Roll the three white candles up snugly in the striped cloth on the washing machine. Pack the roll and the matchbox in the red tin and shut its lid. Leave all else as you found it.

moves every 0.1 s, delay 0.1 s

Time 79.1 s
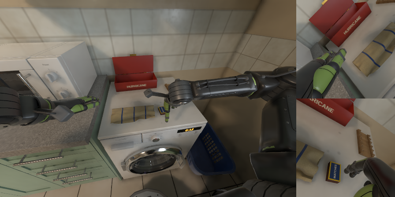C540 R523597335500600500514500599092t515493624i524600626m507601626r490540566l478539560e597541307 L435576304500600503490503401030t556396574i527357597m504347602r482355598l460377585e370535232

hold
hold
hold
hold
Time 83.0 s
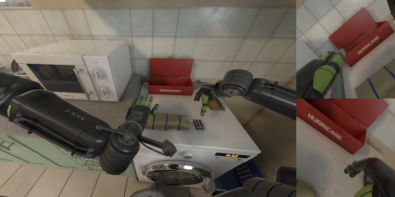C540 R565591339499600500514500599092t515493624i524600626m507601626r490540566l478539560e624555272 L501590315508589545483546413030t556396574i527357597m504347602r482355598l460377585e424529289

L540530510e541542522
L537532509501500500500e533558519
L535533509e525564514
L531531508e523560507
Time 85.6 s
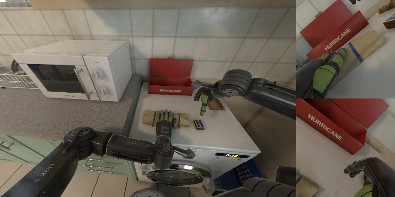C540 R565591340500600500514500599092t515493624i524600626m507601626r490540566l478539560e624555272 L524628330508588547483547414030t555396574i527355595m504346602r482355597l460377585e439591290

L502500524i500502503e502512495
L500499500l500500501
L500498501500500500500i500502503
hold
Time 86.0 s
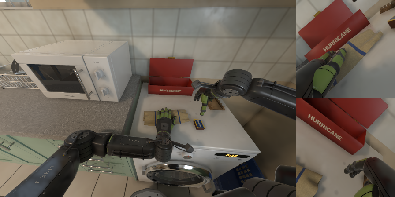C540 R565591340500600500514500599092t515493624i524600626m507601626r490540566l478539560e624555272 L525628333509588547483548414030t556396574i526355596m504347602r483355598l460376584e439592290

L499499500i501502503
hold
hold
Li501501500
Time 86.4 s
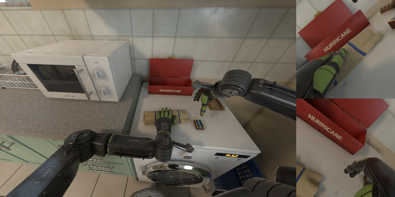C540 R565591339500600500514500599092t515493624i524600626m507601626r490540566l478539560e624555272 L525628333509588547483548414030t556396574i527356597m504347602r483355598l460377585e439591290

hold
Li501500499
hold
Li500502501
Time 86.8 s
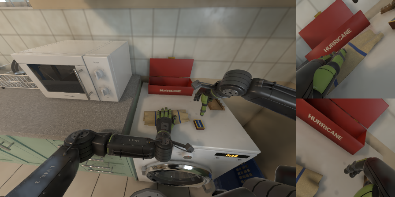C540 R565591339500600500514500599092t515493624i524600626m507601626r490540566l478539560e624555272 L525627333509588547483548414030t556396574i527357597m504347602r483355598l460377585e439591290

Li500502500
hold
Li500501498
Li500500498
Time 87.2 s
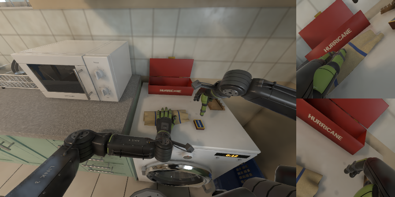C540 R565591339500600500514500599092t515493624i524600626m507601626r490540566l478539560e624555272 L525628333509588547483548414030t556396574i527357596m504347602r483355598l460377585e439591290

Li500502501
hold
Li500501502
Li500500502e503486506
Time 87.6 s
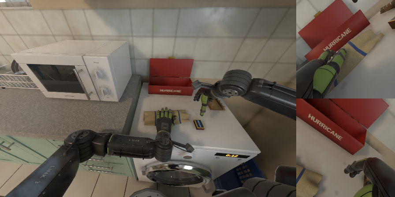C540 R565591339500600500514500599092t515493624i524600626m507601626r490540566l478539560e624555272 L525628333509588547483548414030t556396574i527357595m504347602r483355598l460377585e439591290

L500500499e506470512
Li499502504e508464513
L499500499i500501503e510462512
Li500501502e513461510
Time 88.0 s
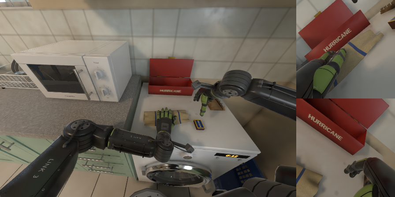C540 R565592339500600500514500599092t515493624i524600626m507601626r490540566l478539560e624555272 L525628333509588547483548414030t556396574i526356596m504347602r483355598l460377585e442577295

L499500499e515463507
L499501499i500501500l500501500e518465504
Li500501501e517470502
L499501499498500501500i500500499
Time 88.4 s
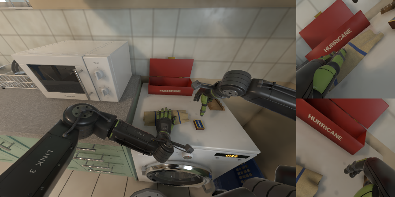C540 R565592339500600500514500599092t515493624i524600626m507601626r490540566l478539560e624555272 L525628333509587548483549414030t556396574i527356597m504347602r483355598l460377585e448563297

hold
Li500501500
Li500500499
Li501500498
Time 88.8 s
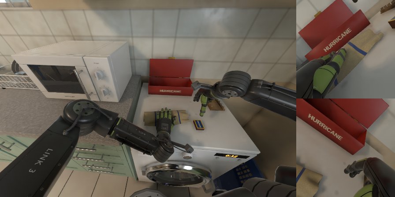C540 R565592339500600500514500599092t515493624i524600626m507601626r490540566l478539560e624555272 L525628333509588547483548414030t556396574i527356596m504347602r483355598l460378585e448562297

Li501499498
L500502504i500502500
L500504510i500501498e494512500
L500504513t499500501i500500497l500501501e491521499
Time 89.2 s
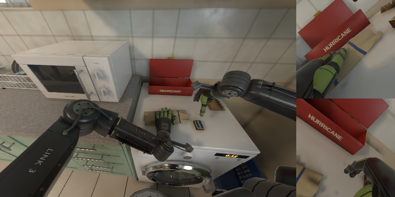C540 R565591339500600500514500599092t515493624i524600626m507601626r490540566l478539560e624555272 L525627336509587548483549414030t556396573i527355594m504346602r483355597l460376584e448563297

L499505514i501501500l500501502e491522498
L499501516499500500500i500503504e493517498
L499500516t498501503e494516498
L500485509i500503505e491514498
